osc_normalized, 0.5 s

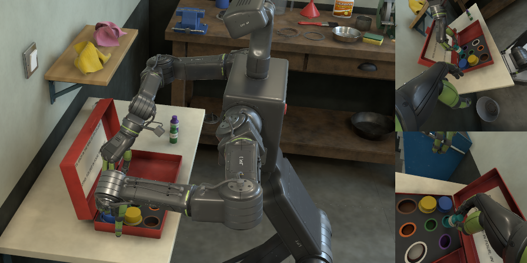R 393 165 962, 1 0 -100, 58 82 1, 14, tips 15 30 124, 24 58 126, 6 60 125, -10 43 56, -22 42 51. L 321 401 1003, 1 1 -100, -35 94 0, 63, tips 15 -8 125, 24 -85 126, 7 -86 126, -10 -40 66, -22 -39 60. Base. Camera -25 1432 1965, 12 -84 -53, -98 -17 5

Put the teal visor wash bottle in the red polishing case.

[0.015, 0.040, -0.101, 0.000, 0.000, 0.000, 1.00, 0.000, 0.000, 0.000, 0.000, 0.000, 0.000, 0.000, 0.000, 0.000, 0.000, 0.000, 0.000, 0.000, 0.000, 0.000, 0.000, -0.002, 0.001, 0.000, 0.000, 0.000, -0.31, 0.000, 0.000, 0.000, 0.000, 0.000, 0.000, 0.000, 0.000, 0.000, 0.000, 0.000, 0.000, 0.000, 0.000, 0.000, 0.000, 0.000, 0.000]
